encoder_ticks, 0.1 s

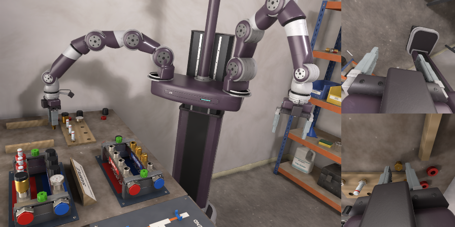R joints 60 65 19 54 0 41 -31, 317 -631 44, 1 0 -100, -48 -87 0, 37. L joints 52 1 35 113 0 31 -52, 241 415 227, 0 0 -100, 0 -100 0, 94. Torso joints 776. Base. Camera 1235 276 600, -88 -30 -36, -35 93 10
2731,2785,2270,2668,2053,2514,1691,37,2635,2056,2450,3339,2051,2396,1458,94,776,0,0,2048

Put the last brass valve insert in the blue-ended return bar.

2733,2808,2269,2654,2053,2505,1691,37,2636,2056,2450,3339,2051,2395,1458,94,776,0,0,2048
